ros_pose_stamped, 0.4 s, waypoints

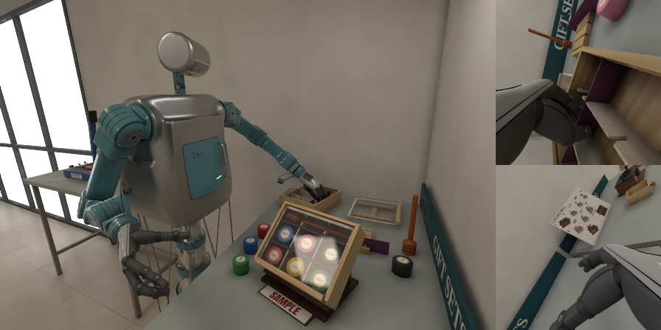R 349 -387 208, 90 41 -17, 35 -90 -27, 96, tips 15 -12 123, 21 106 124, 4 106 125. L 425 395 41, 26 39 -88, -91 41 -9, 11, tips 15 -34 124, 21 -60 125, 4 -60 125. Base. Camera 694 -676 499, -49 83 -26, 87 50 -5
right_pose: {position: {x: 0.3485, y: -0.3875, z: 0.2077}, orientation: {x: -0.761, y: -0.057, z: -0.607, w: 0.221}}
right_gripper: {position: 0.0960}
right_thumb: {thumb_x: 0.0150, thumb_y: -0.0120, thumb_z: 0.1231}
right_index: {index_x: 0.0212, index_y: 0.1056, index_z: 0.1243}
right_middle: {middle_x: 0.0040, middle_y: 0.1063, middle_z: 0.1253}
left_pose: {position: {x: 0.4254, y: 0.3948, z: 0.0410}, orientation: {x: -0.536, y: 0.809, z: 0.095, w: 0.223}}
left_gripper: {position: 0.0115}
left_thumb: {thumb_x: 0.0151, thumb_y: -0.0336, thumb_z: 0.1242}
left_index: {index_x: 0.0207, index_y: -0.0599, index_z: 0.1253}
left_middle: {middle_x: 0.0039, middle_y: -0.0603, middle_z: 0.1253}
base: {forward: 0.0000, left: 0.0000, turn_left: 0.000}

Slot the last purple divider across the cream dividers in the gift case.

left_pose: {position: {x: 0.4329, y: 0.3844, z: 0.1067}, orientation: {x: -0.518, y: 0.820, z: 0.090, w: 0.225}}
left_gripper: {position: 0.0121}
left_thumb: {thumb_x: 0.0152, thumb_y: -0.0330, thumb_z: 0.1242}
left_index: {index_x: 0.0206, index_y: -0.0602, index_z: 0.1254}
left_middle: {middle_x: 0.0039, middle_y: -0.0604, middle_z: 0.1253}
